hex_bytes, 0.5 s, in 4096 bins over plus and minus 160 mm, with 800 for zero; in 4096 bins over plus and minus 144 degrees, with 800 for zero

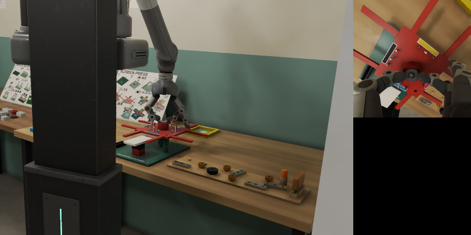R -37 348 1438, 0 100 0, 100 0 -2, 25, tips 0 -27 158, 30 99 175, 0 22 160, -30 99 175. Base. Camera 1267, 1 22 97, 100 -5 0

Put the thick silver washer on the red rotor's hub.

7FF8057EE800800800C5A80078581A8008A97988008AD8288008A8798800800800
